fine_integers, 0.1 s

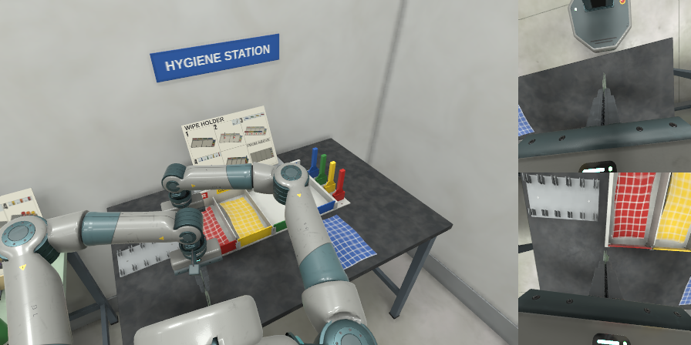R 637 -20 190, 0 0 -100, 1 -100 0, 2. L 430 -20 190, 0 -1 -100, 0 100 -1, 3. Base. Camera -109 -18 982, 76 -27 -60, -36 -93 -4
63675,-1983,19036,31397,186,-14,248,43026,-2050,18993,26,-31408,90,251,0,0,0

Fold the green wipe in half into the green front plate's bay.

63681,-1984,19064,31406,188,-3,399,43016,-2059,19009,22,-31402,68,412,2008,-3873,64
